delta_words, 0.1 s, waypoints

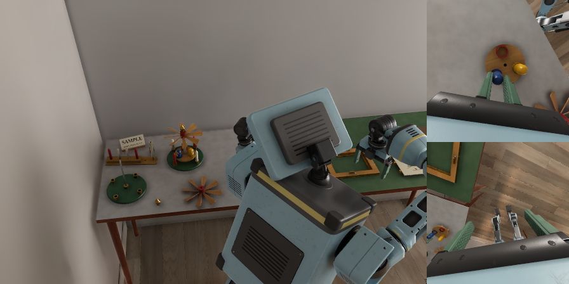R 579 1146 1158, 0 100 0, 65 0 -76, 110. L 141 1384 1441, 19 97 -17, -68 0 -74, 23. Base. Camera 1462, -2 65 76, 100 3 0

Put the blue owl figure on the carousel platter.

R right 1 tipaway 0 L left 2 down 14 away 2 tipnear 1 tipright 1 close 3 B500500500
